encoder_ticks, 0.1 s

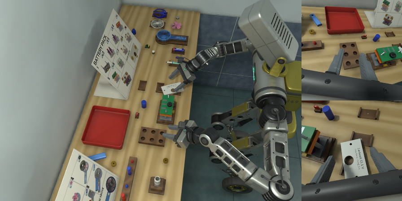R joints 39 25 -45 122 -152 89 34, 472 -53 62, 61 29 -73, 43 -90 0, 80. L joints 84 92 -79 129 -105 41 23, 459 301 174, 76 -30 -57, -37 -93 0, 35. Torso joints 325. Base. Camera 428 860 1224, 10 -55 -83, -99 -17 -1
2494,2333,1535,3438,315,3063,2431,80,3002,3098,1154,3514,849,2518,2314,35,325,0,0,2048

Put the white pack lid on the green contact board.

2494,2332,1533,3439,310,3063,2433,80,3002,3097,1154,3515,846,2519,2317,35,325,0,0,2048
